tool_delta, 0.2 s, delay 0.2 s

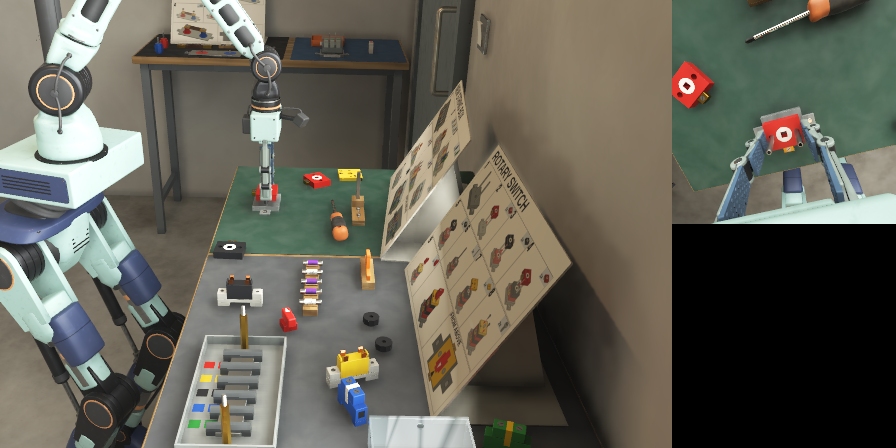R -143 633 1448, -1 100 0, 0 0 -100, 57. Base. Camera 681, 1 45 89, 100 -2 0

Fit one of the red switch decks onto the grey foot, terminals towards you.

R501501513500500500491
